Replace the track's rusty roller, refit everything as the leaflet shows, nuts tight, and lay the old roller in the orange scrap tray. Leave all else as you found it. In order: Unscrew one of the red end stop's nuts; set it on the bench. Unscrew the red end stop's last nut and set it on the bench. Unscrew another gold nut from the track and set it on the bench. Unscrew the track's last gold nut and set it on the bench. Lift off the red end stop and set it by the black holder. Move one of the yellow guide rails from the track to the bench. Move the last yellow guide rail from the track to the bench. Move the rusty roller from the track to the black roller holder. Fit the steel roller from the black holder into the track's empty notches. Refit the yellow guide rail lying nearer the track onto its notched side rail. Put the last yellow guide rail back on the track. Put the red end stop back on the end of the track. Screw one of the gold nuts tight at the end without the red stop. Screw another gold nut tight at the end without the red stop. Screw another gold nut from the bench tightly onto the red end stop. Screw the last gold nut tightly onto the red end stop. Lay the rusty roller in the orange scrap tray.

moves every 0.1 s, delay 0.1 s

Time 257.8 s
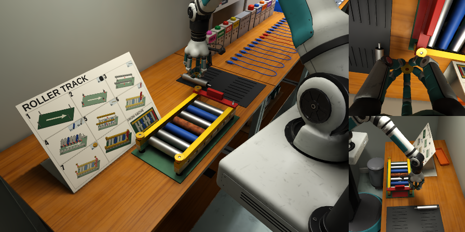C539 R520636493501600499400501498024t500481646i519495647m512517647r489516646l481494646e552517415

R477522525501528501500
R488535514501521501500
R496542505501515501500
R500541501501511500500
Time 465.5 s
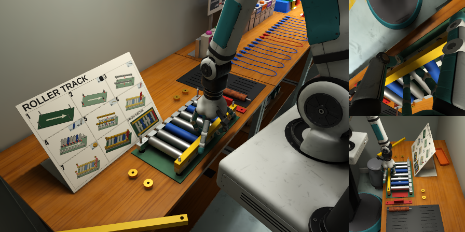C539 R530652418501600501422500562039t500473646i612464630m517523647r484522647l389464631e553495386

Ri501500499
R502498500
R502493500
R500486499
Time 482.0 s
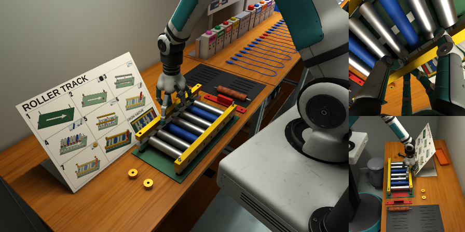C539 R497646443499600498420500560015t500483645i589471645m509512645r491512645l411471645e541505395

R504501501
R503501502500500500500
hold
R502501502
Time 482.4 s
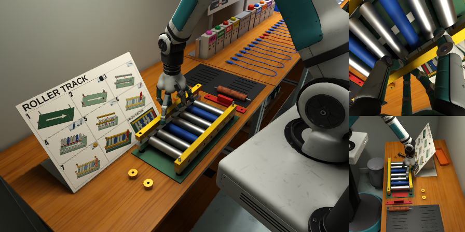C539 R497646443498600498420500561015t500483645i589471645m509512645r491512645l411471645e541505395

R501501502m497472483r502472484
R501501501
R502501500
hold
hold
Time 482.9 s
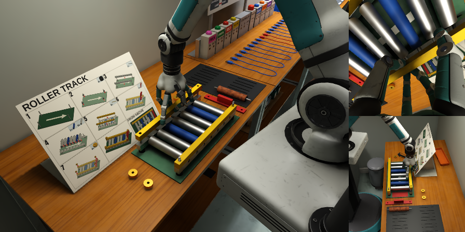C539 R497646443498600498421500561015t500483645i589471645m509512645r491512645l411471645e541505395

R503501501
R504500502
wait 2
R503500501
R502500500r501472484
R502500499
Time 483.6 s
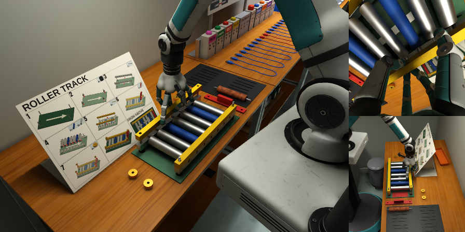C539 R497646443498600498421500561016t500483645i589471645m509512645r491512645l411471645e542505395

R501500498
hold
hold
R502499501
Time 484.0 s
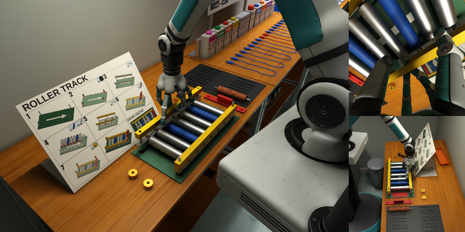C539 R497646443498600498421500561016t500483645i589471645m509512645r491512646l411471645e541505395

hold
R501499502
R500499503
hold
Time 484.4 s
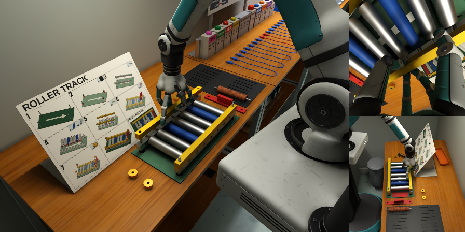C539 R497646444498600498420500561015t500483645i589471645m509512645r491512646l411471645e541506395

hold
R502499500
R503499499
R504498499
R505498499
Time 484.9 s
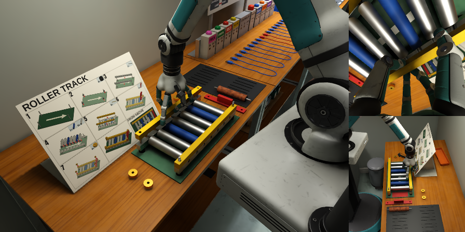C539 R497646443498600498420500561016t500483645i589471645m509512645r491512646l411471645e541505395

hold
Rr500472483
R503499500
R502499500
hold
R502499501
hold
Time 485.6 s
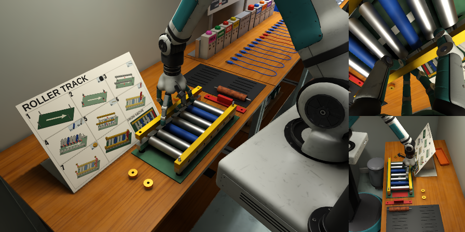C539 R497646443498600498420500561016t500483645i589471645m509512645r491512646l411471645e541505395

hold
R502500500
R502502500
R502503500
R502503500501500499500
hold
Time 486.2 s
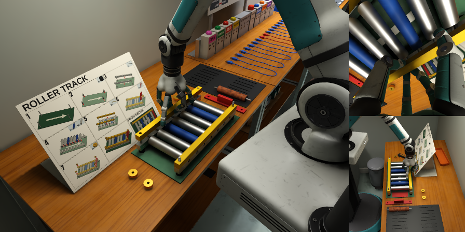C539 R497647443498600498421500561015t500483645i589471645m509512645r491512646l411471645e541506395

hold
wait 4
R501500501t501534472m498472483r499472484
R501500502
R500500501
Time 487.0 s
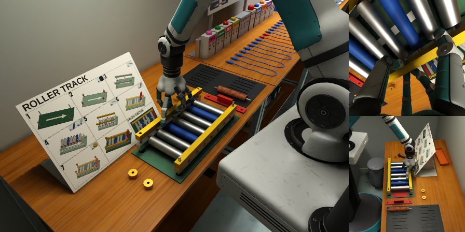C539 R497648443499600499420500561016t500483645i589471645m509512645r491511646l411471645e540506396

hold
R501499499
R502499498
R503499498
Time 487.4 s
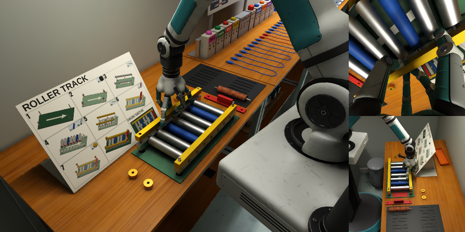C539 R497648443499600499420500561016t500483645i589471645m509512645r491511646l411471645e540506395

R503499499
R503499500
R504499501
R503499502
R502499502
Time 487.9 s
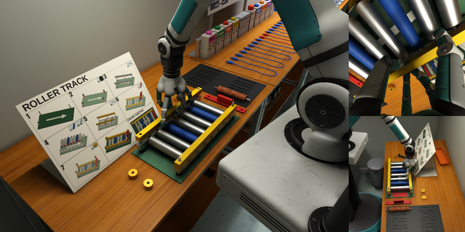C539 R497648443499600499420500561016t500483645i589471645m509512645r491511646l411471645e540506396

R501499502
hold
hold
R502498500
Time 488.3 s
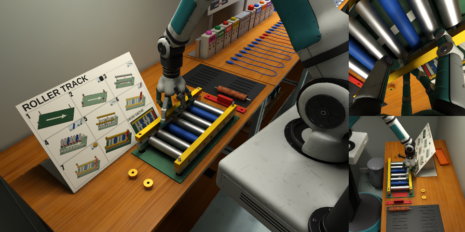C539 R497648443499600498421500561016t500483645i589471645m509512645r491511646l411471645e540507396

hold
hold
hold
R501502501
R501505501
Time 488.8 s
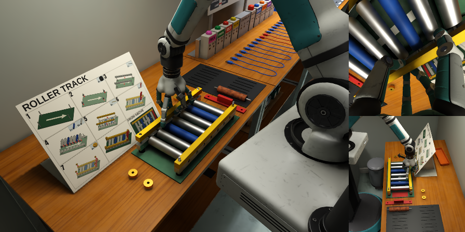C539 R497649443499600499420500561016t500483645i589471645m509512645r491511646l411471645e540507396

R502504501
hold
hold
R502501501
R502503501
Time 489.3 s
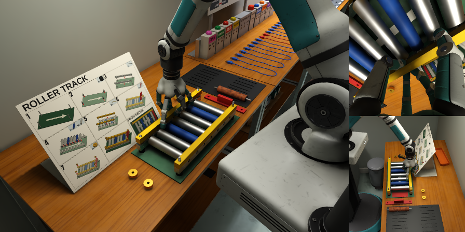C539 R497650443499600499420500561016t500483645i589471645m509512645r491511646l411471645e539508397

R501504501
R501504501
hold
hold
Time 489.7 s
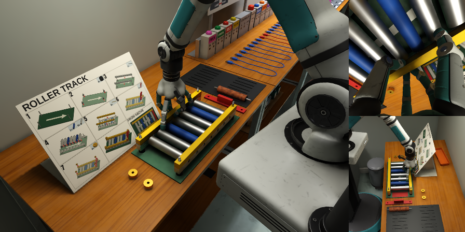C539 R497652443499600499420500561016t500483645i589471645m509512645r491512646l411471645e539509397

R502501501t500528480m496479487r502478488
Rt500510495m499493497r501493497
Rt500499500m501500500r499500500
Rm501500500r499500500
R502501500t500499500m501500500r499500500
Rt500499500r498500500
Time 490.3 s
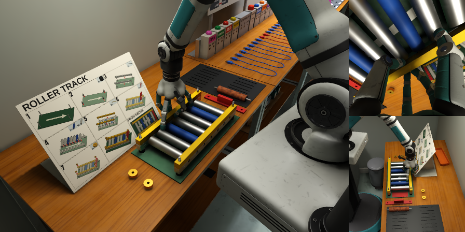C539 R497652444499600498421500561019t500481645i589471645m510514646r491514646l411471645e539509397

Rt500497500m502501499r497501499
Rt500492500i508497496m506507499r493507499l492497496
Rt500489501i513496492m508509500r492509500l487496492
Rt500488502i513496492m506507501r495508501l487496492
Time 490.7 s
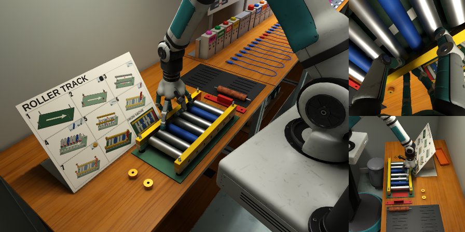C539 R497652444499600499420500561031t500476644i595469642m514519645r486518645l405469642e539509397

Rt500490502i513496491m502503501r498504501l487496491
Rt500492503i509497493l491497494
Rt500493502i507497494r501500500l493497495
Rt500494502i506498496l494498496
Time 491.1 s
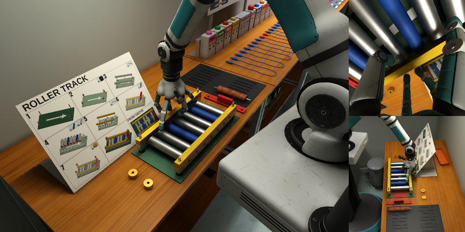C539 R497652444499600499420500561041t500470646i608465633m516522646r484522646l392465633e539509397

R502500499t500496501i505498496r501499500l495498496
R502494499t500502501m498498500r502497500
R503487500500499501500i501500499
R509475504500494501500t500505500
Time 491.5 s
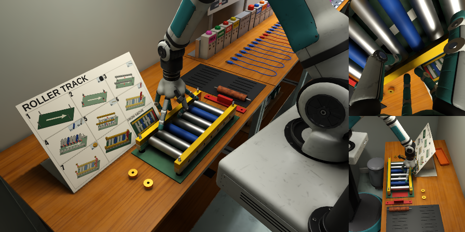C539 R497649444499600498420500560038t500469647i612463629m515521646r485521646l387463629e540507396

R517469509500487500500t500505500
R531478517501477500500t500505500
R543491524501468500500t500503499m498498499r502497499
R549498528500463500500t500510495i497501503m494491496r506491496l503501502
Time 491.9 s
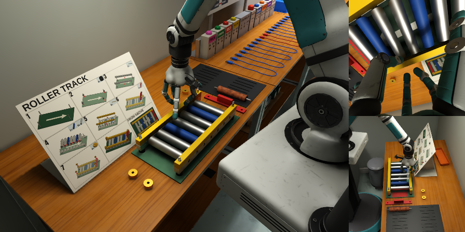C539 R509641450499600499405499532033t500475646i613464629m514520646r486519646l387463629e549502395

R550499529500462500500t500502499i501500500m499499500r500499500l501500500
R550500528501462500500t500507497i497501503m497496498r503496498l502501501
R549499527501462500500t500496503i501499499m503504502r496505502l498499498
R549499527501462499500r497504502
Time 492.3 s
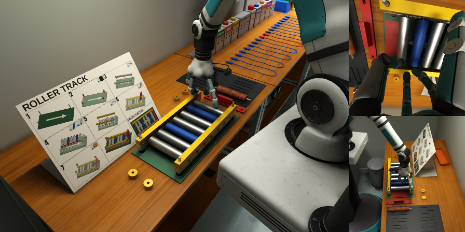C539 R532641465499600499405499470025t500479645i611464630m512516645r488516645l389464630e558502401

R549500528501462499500m503504502l499500499
R548502527501462500500i501500499l499500500
R545506525501464500500
R532519517501475499500
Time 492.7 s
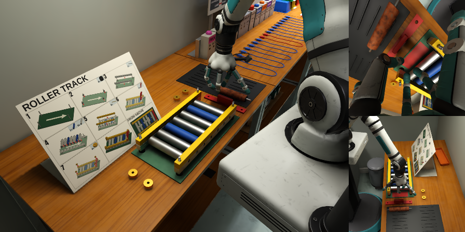C539 R550642475499600499430499429032t500476647i612463629m514519646r486519647l387463629e566505407

R517529509501487499500
R506527503501495499500
R501518500
R500509498
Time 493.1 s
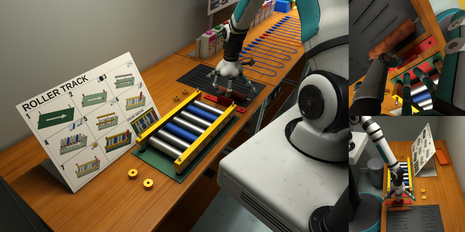C539 R554653478500600499439500421032t500476647i613463629m514519646r486519647l387463629e567511414

hold
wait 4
R500499499
R500499498
hold
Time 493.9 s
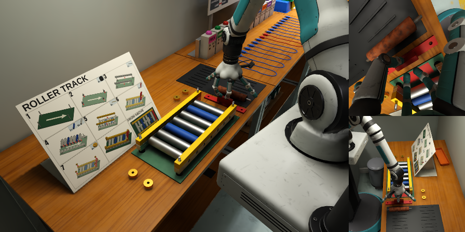C539 R554654478500600500439500421032t500476647i613463629m514519646r486519647l387463629e567512414

R500499499
hold
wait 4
R500504499
R500509499
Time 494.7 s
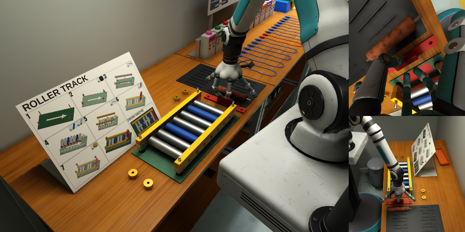C539 R554654477500600500439500421032t500476647i613463629m514519646r486519647l387463629e566512415

R500512499
R500512500
R501511500
R501509499
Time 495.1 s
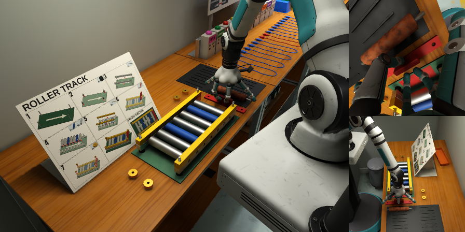C539 R554660477500600500439500421032t500476647i613463629m514519646r486519647l387463629e566515418

hold
R500501499
hold
Rt500504500m498498500r502497500
Rt500505500m497496500r503496500
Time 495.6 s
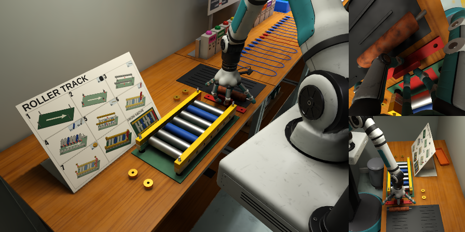C539 R554661477500600500439500421032t500476647i613463629m514519646r486519647l387463629e566516418

Rt500505500r503496500
Rt500505500m497496500r503496500
Rt500505500m497496500r503496500
Rt500505500m497496500r503495500
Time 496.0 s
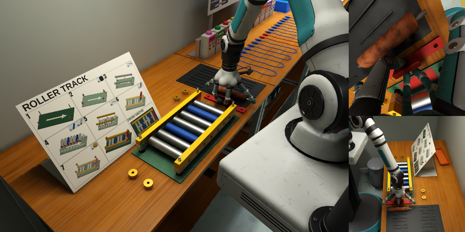C539 R554661477500600500439500421021t500482647i613463629m511515647r489515647l387463629e566516418

Rt500501500m497496500r504495500
Rt500499500m497496500r504495500
Rt500501499m499499500r501498499
Rt500511495i498501502m496494496r504493495l501500501
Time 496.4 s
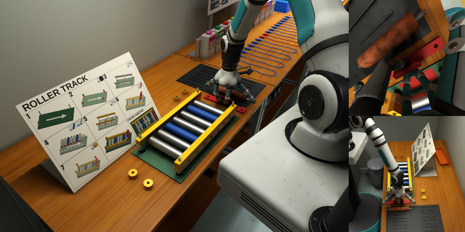C539 R554661477500600500439500421014t500483647i613463629m508512647r492511648l387463629e566516418

Rt500519490i494502505m493489492r507488491l504501504
Rt500523485m490485488r511484487l506502506
Rt500521486i494502505r510484488l507502506
Rt500521486i494502505m491485489r510483488l507503506
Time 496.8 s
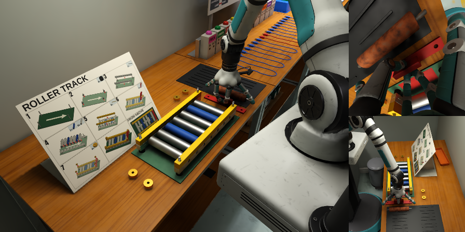C539 R554661477500600500439500421010t500487646i608465633m507511646r493511646l391464633e566516418

Ri494502505r509483488l506502505
Ri494502504m492485489l504501503
Ri494502504
R501496499i494502504l502501501
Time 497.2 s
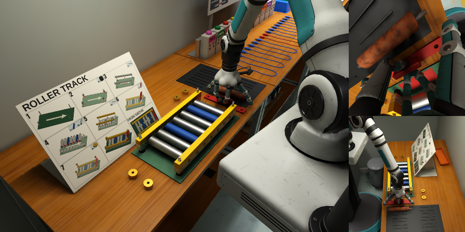C539 R554661477500600500439500421010t500487646i601467639m507511646r493511646l399467639e566516418

R501493499i493502504
R500488500i493502504
R500484500m492484490l503501502
R500478499i496501502r508483489l505501503
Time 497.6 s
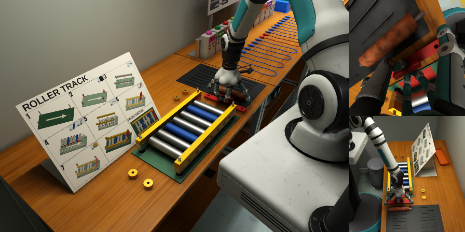C539 R554657478500600500438500421010t500487646i593470644m507511646r493511646l401468640e566514416

R501474499
R500475499
R500482499i498501501m493484489r508482488l502501501
R500490499
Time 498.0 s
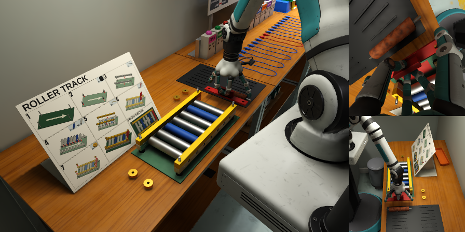C539 R554649477500600500438500421010t500487646i591470645m507511646r493511646l405469643e567509411

hold
Rt500521487l502501501
hold
hold
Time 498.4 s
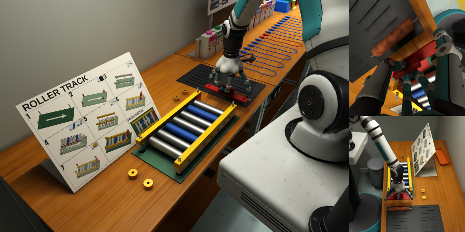C539 R554647477500600500439500421010t500486646i589471645m507510646r493510646l407470644e567508411

R501493499
R501486499
R500474499
R497466496t500522486m494484490r507482489l502500500
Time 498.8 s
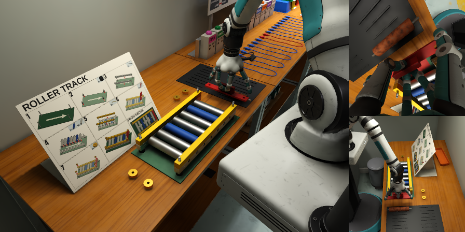C539 R554644477500600500438500421010t500486647i589471645m507510646r493510646l408470644e568506408

R486471485
R474482474
R470494471t500521486l501501501
R474502474
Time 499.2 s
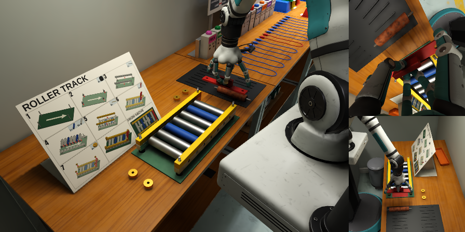C539 R547634470500600500439500421010t500486647i589471645m507510646r493510647l410470644e565499399

R484508483
R494509492
R500506498
hold
